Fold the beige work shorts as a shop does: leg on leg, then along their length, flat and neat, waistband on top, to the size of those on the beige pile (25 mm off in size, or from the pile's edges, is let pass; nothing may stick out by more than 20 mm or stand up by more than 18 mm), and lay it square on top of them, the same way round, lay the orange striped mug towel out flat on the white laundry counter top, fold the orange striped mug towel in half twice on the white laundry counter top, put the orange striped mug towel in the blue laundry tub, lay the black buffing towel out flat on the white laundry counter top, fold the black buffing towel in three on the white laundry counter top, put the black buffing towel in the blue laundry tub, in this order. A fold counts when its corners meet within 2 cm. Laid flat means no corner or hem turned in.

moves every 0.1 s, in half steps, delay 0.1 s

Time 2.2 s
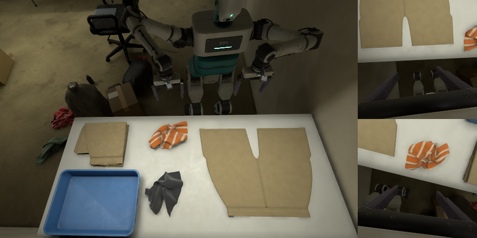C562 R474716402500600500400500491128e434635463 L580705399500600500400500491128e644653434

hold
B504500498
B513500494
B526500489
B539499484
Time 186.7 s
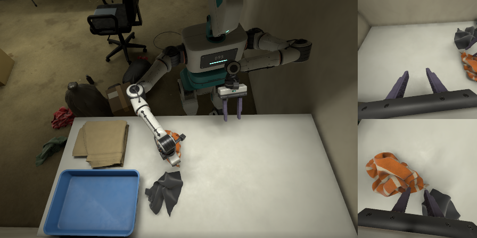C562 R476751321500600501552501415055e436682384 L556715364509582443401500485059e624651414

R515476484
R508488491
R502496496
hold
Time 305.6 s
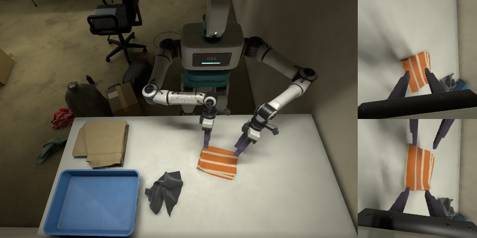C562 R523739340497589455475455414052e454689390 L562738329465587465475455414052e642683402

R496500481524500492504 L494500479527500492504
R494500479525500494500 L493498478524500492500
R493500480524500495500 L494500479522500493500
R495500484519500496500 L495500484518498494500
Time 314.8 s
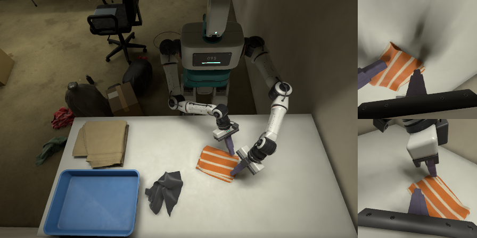C562 R560751329529576442412498453000e483732405 L556753303461589476552500415000e613690387

R506532498 L499528498
R502532499 L500526500
R499524498 L498520501
R497512500
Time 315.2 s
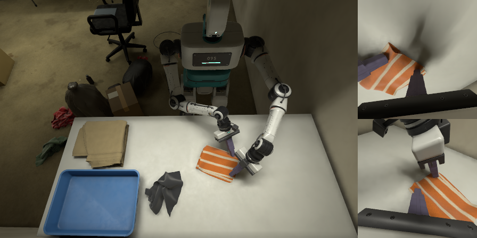C562 R561758329530574440411500455000e484735408 L555759303461589475555501417000e613693388

hold
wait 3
R500502500
R502508499
R500512500
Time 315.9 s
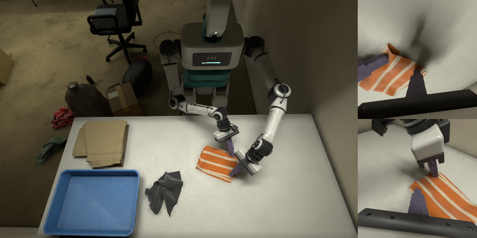C562 R561759329530574440411500455000e483736409 L555759303461588475555501417000e613693388

R501512502
R501514502
R501516502
hold
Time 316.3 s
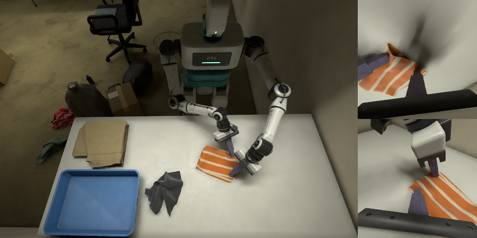C562 R561760329530574439411499455000e483736409 L555759303461588475555501417000e613693388

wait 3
L502502499
hold
L502504499
hold
L502504499500498500500
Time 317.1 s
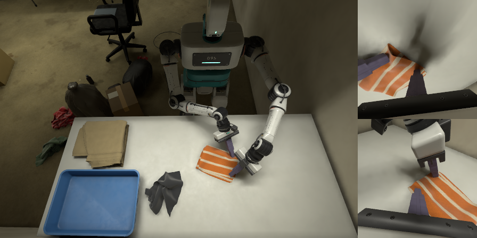C562 R561760329530573439411499455000e483737409 L555759303461588475555501416000e613694388

L500506500
L500506500500500500500
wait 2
L499506498
L498506497
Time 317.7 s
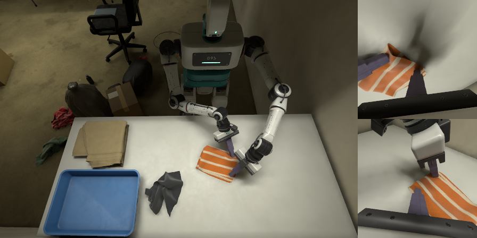C562 R561760329530573439411499455000e483737409 L555760303461588474556500417000e614694388

L496506495
L494506492
L491506492
L490506490
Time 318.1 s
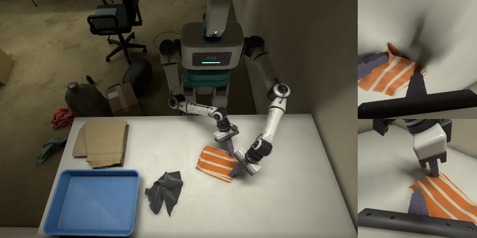C562 R561760329530573439410499455000e483737409 L555760302461588474556501417000e612694387

L490508490
L490508490
L493506490
L490506490
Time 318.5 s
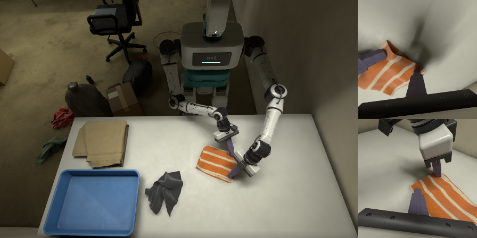C562 R561760329530573439410499455000e483737409 L553760300461588474556501417000e608694386

L491508492
L494506492
L495506494
hold
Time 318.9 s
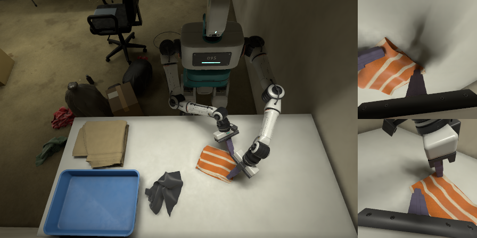C562 R561760329530573439410499455000e483737409 L551760299461588475556501417000e605694386

hold
R499506506 L499498498
R496494508 L500488500
R493480508 L505476504500502500500
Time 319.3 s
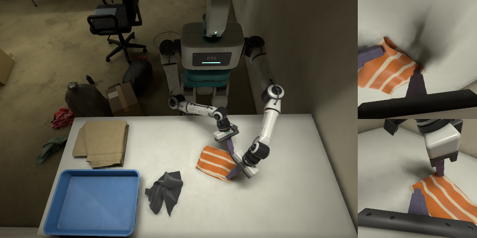C562 R561760329530574439411499455000e483737409 L551759299461588475556501417000e605693386

R494470505503498500500 L510468507499504498510
R492476503502496503500 L513468510496510495509
R488486501505496506500 L517470512497516492514
R488490497505496506500 L522472516497518490500
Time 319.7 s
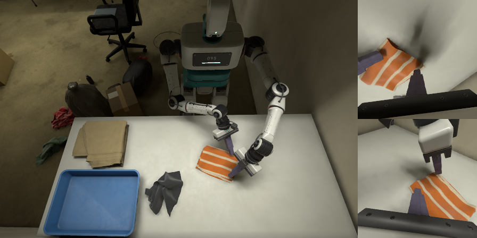C562 R559755330529576442411499454000e482735408 L554752301462589475551498414000e609690386

R486490495505494506500 L526474518496518491520
R484492492505494506500 L530476520496518491500
R482494489504496505500 L536478521498516491519
R481498484504496505500 L540480523498516491500
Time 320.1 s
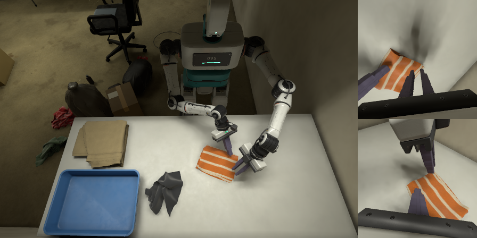C562 R556752329528579446414496450000e482732405 L560747305465591477538491408027e615686388

R480498483505494506500 L541484524497518492503
R482500483504496505500 L536488521497516492500
R488500487502498503500 L525492516498510494500
R492500493 L513496510
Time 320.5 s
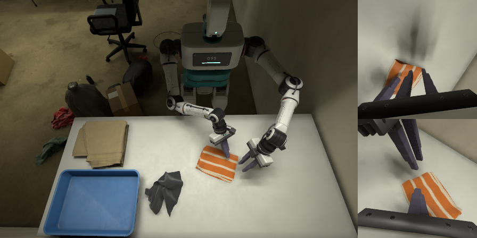C562 R552752326527581449415495447000e480729402 L567744309468592478528487405030e623684390

hold
hold
hold
Re488488491
R503500500e472470479
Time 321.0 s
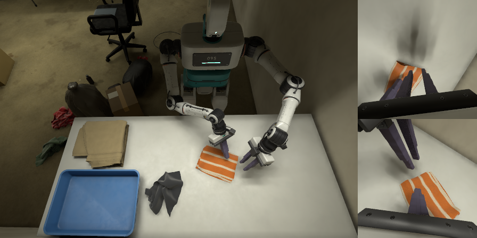C562 R551752325527582449416494447000e480728402 L569743310469593479526487404030e625684391

Re461458472
Re460452470
R498500501500498500500e464448472
Re468444474
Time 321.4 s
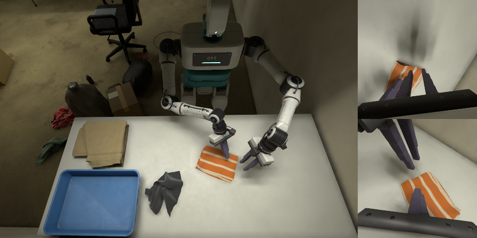C562 R552752325526582449415494447000e473720397 L569743310469593479526487404030e625684391

R500500500e472440476
Re479438478
Re484436482
Re488434484
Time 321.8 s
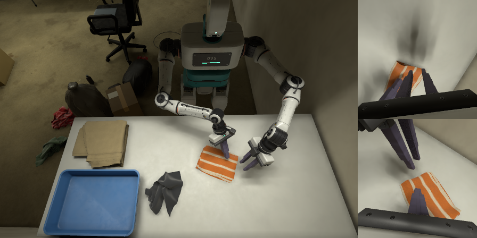C562 R552752325526582449416494447000e466707392 L569743310469593479526487404030e625684391

Re490448490 L500502500
R497500500
hold
hold
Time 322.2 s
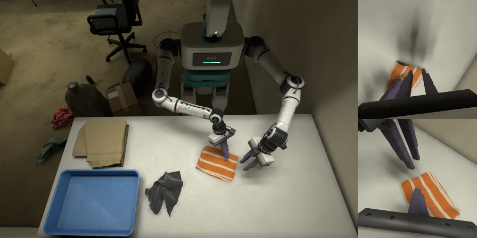C562 R551752325527582449416494447000e464697389 L569743310469593479526487404030e625684391

R493496498503506500500
R484492495506512501500
R474488489507518500500
R466488485508522501500
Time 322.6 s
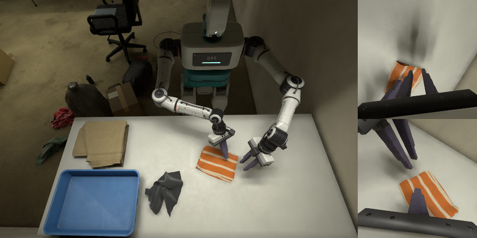C562 R549751324524583449413495450000e465696389 L569743310469593479526487404030e625684391

R462490486510524500500
R465490486510526500500
R464492485510526500500
R465494486511524502500
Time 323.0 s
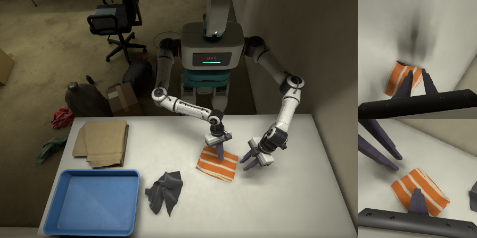C562 R542749321515586452406498467000e465694389 L569743310469593479526487404030e625684391

R465496486510524503500
R466496485508524501500
R469498486510524500500
R469502486510526500500e512484499
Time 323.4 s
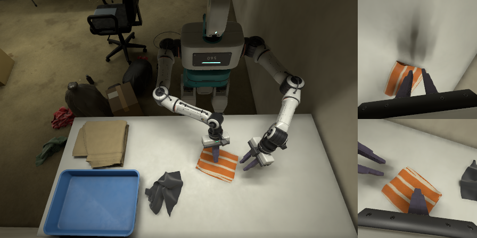C562 R534748318506590457401499485000e467693388 L569743310469593479526487404030e625684391

R468504484510526500500e514488499
R468504484510524500500
R470508487512524499500
R469510486512524499500
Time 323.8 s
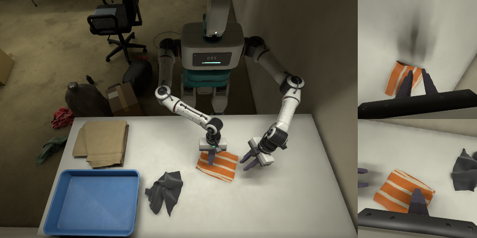C562 R527748315499593464400500504000e471691388 L569743310469593479526487404030e625683391

R471512484510524500500
R474514485510524500500
R479512488507518500500
R484508492504512499500
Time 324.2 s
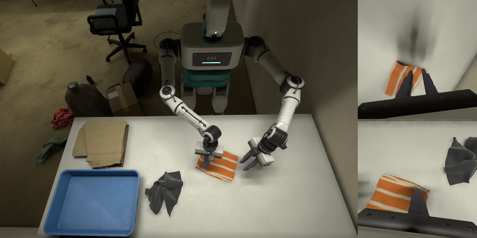C562 R520751312494596473403500523000e477690388 L569743310469593479526487404030e625684391

R489508496
R494510499500502500500
R493514500
R491516502
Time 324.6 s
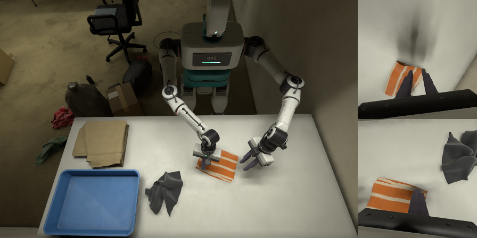C562 R518753311493597476404500528000e479691388 L569743310469593479526487404030e625684391

R490514503
R488514504
R485514504
R485512504
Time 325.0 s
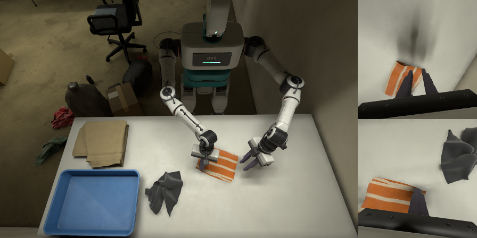C562 R516756311493597475404500528000e476693388 L569743310469593479526487404030e625684391

R488508504
R492506503
R496502501
R497500500
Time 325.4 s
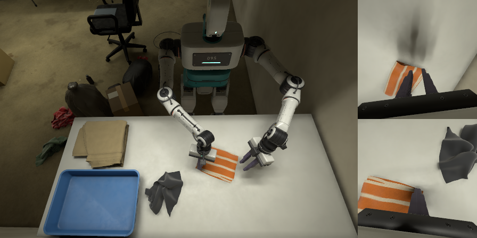C562 R513759312493597475404500528000e472694388 L569743310469593479526487404030e625684391

hold
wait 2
R500506500
R500510500
R500512500
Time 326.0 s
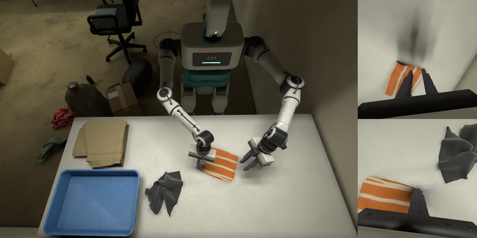C562 R513759312493597475404500528000e472694388 L569743310469593479526487404030e625684391

R500512500
R500512500
R500514500
hold
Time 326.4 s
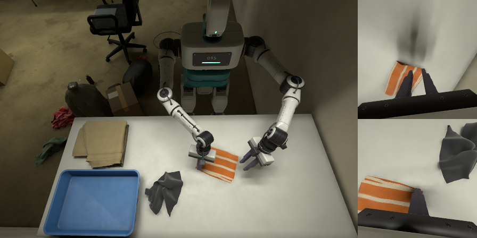C562 R513760312493597475404500528000e472695389 L569743310469593479526487404030e625684391

hold
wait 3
L495502494497504502497
L490502487492508503491
L487506482488512507500
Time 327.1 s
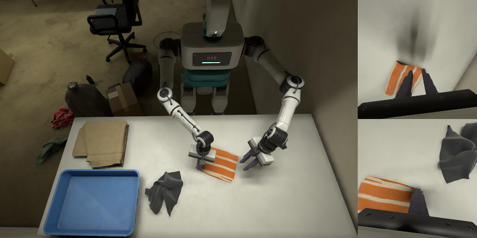C562 R513760312493597475404500528000e472695389 L569743310468592478525486404030e625684391

L483508480483516508485
L481512482482518509500
L480512480482518509494
L483516480482516509500
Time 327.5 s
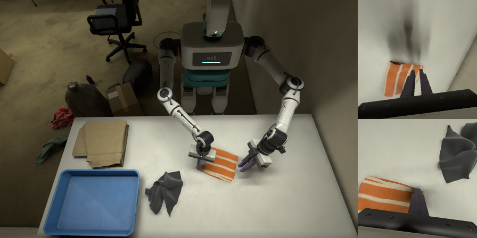C562 R513760312493597475404500528000e472695389 L565744306460587472515476404015e626687392

L483516480483516510500
L482518483483516510500
L482520483483516508492
L485522484486514505500
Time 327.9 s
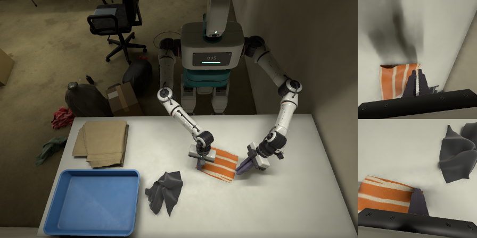C562 R513760312493597475404500528000e472695389 L561748303450580467505464407008e627693393

L485526486489510506500
L488530487
L490534487
L493530490
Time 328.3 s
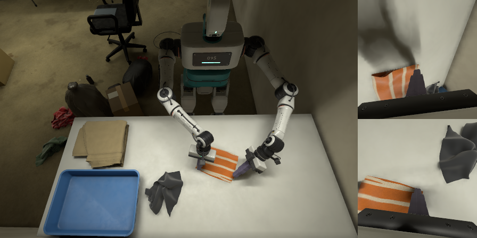C562 R513760312493597475404500528000e472695389 L558753300445575464499457410000e625699393

L495522494
L498512497
hold
hold
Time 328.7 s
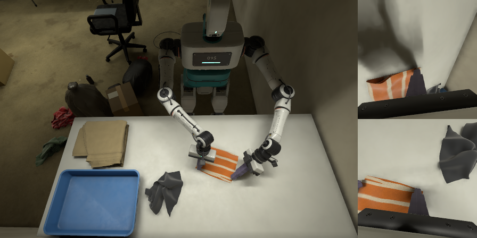C562 R513760312493597475404500528000e472695389 L556758299444575464499456410000e622701392

L500502497
hold
L499504498
L502506499
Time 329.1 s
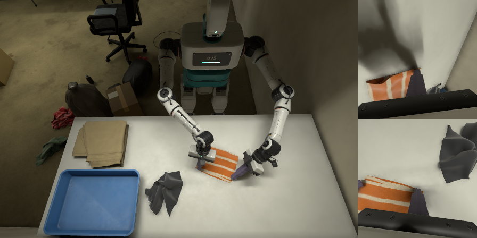C562 R513760312493597475404500528000e472695389 L557758298445575464499456410000e622701392

L502508499
hold
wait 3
L499504498
L499506498
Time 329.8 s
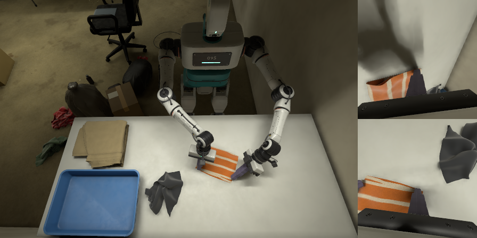C562 R513760312493597475404500528000e472695389 L557759298445575464499456410000e622701392

L500508500
hold
L502508499
hold
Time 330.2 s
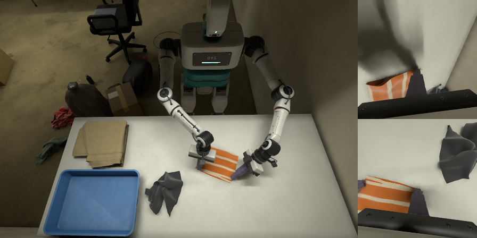C562 R513760312493597475404500528000e472695389 L557759298444575464499456410000e622701392

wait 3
L500508497
L499508496
L498510494
L498510491
L497508490
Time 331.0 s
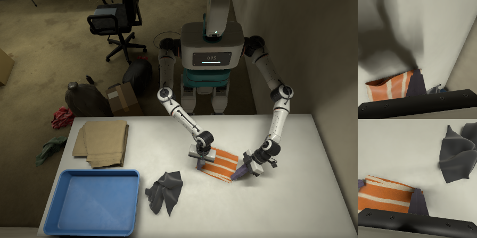C562 R513760312493597475404500528000e472695389 L556759298444575464499456410000e621702392

L496510488
L498510487
L499510488
L497510490
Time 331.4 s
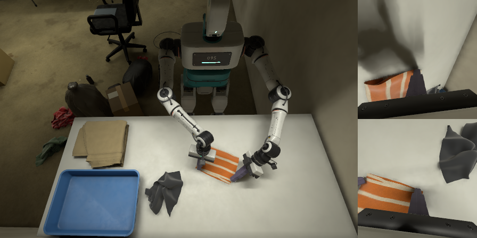C562 R513760312493597475404500528000e472695389 L556759296444575464499456410000e617701390

L497508490
L497510490
L498510491
L500510493
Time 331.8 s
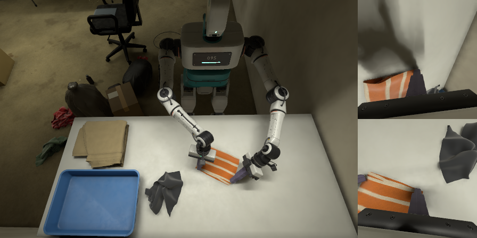C562 R513760312493597475404500528000e472695389 L555759294444575464499456410000e614701389

hold
hold
hold
L500510500
L497508500
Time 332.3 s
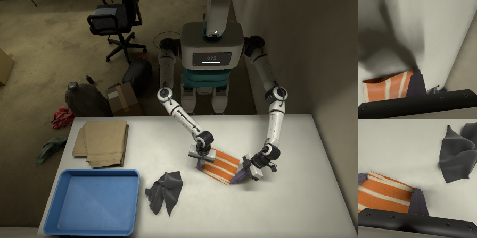C562 R513760312493597475404500528000e472695389 L555759293444575464499456410000e613701389

L494510499
L493510500
L494510502
L494510502
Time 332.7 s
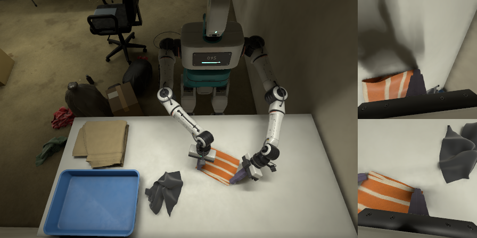C562 R513760312493597475404500528000e472695389 L554759293444575464499456410000e613701389

L496510501
hold
hold
R500504500 L497500500
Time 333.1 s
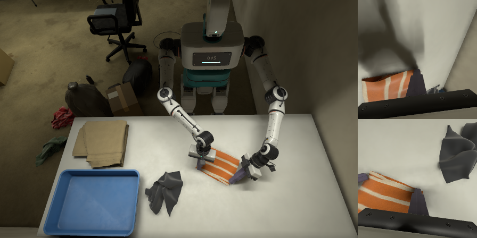C562 R513760312493597475404500528000e472695389 L553759293445575464499456410000e613701389

R500494500 L498490501503500500510
R500482500 L500478500504496499506
R500470503498498501500 L503470500505494496509
R498466504498496501500 L502470503508490494500
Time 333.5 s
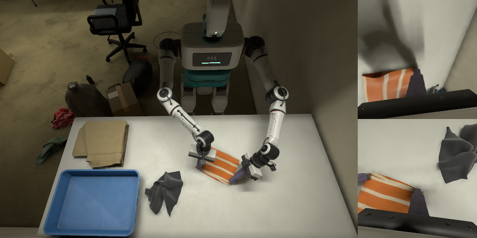C562 R513758312493597475404500528000e472694388 L553756293446576465501458409000e613699389

R498468507498494501500 L505476506511486494508
R497470512497492500500 L504476509511484494500
R492472516499494498500 L506478511512484493506
R490474520500494500500 L506480515512484493500
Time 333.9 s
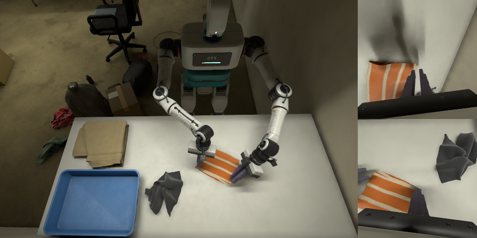C562 R512750314494596473403500523000e467692388 L554750295453581465509465407020e614694388

R489476526498494501500 L506480518514484495505
R488476531498494501500 L511482522514484495500
R485478534500494500500 L510482523512486493506
R485480536500494500500 L509486526512486493500
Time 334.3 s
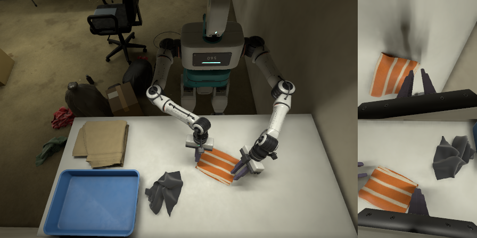C562 R509745320494596471402500519000e459691389 L556746299461586468519474405031e616689388

R483484540500494500500e457494510 L509488528512484493506
R482486546500494500500e454492512 L510492533512484493500
R480486547498494501500 L510496533512486493503
R484490539500494500500 L509498528511488494500
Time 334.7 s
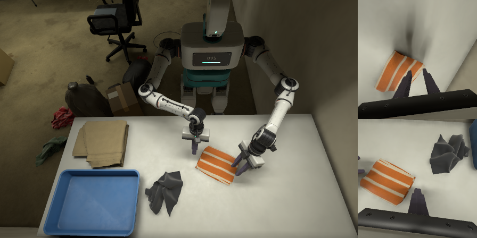C562 R506741329496595470401500515000e449690392 L558744305468590471528480406037e618684388

R489496528 L507498520508492497500
R494500515501498502500 L506500511504496499500
hold
hold
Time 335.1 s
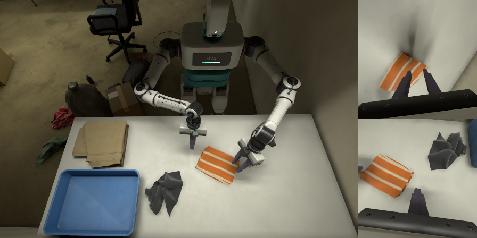C562 R504740335496595469401500511000e443690394 L560743309473593475534485407040e620682389

hold
L514498509501496502500
L536494521502488506500
L557488533501482512500
